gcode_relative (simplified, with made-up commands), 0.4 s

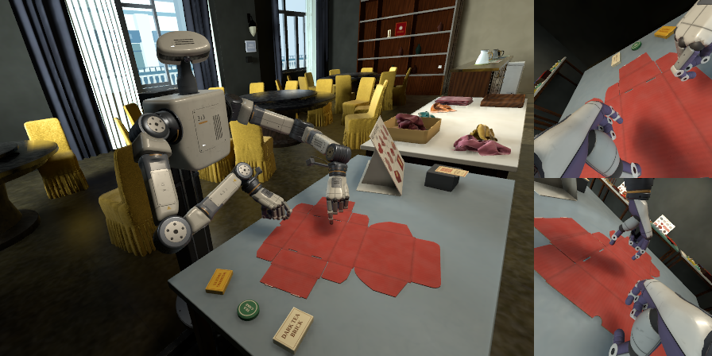R 406 -28 43, 10 1 -99, 99 8 10, 27, tips 16 18 107, 16 76 108, 6 43 74, -10 40 66, -21 39 59. L 590 52 65, -1 0 -100, -25 97 0, 49, tips 15 -3 125, 15 -91 125, 6 -44 74, -10 -40 66, -22 -39 60. Base. Camera 830 -784 597, -47 79 -40, 87 48 -8

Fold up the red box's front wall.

T1 G91 G1 X0.0 Y0.0 Z0.0 A0.0 B0.0 C0.0 S27.3
T2 G91 G1 X-0.1 Y0.0 Z-2.3 A0.4 B-0.1 C-0.2 S49.1
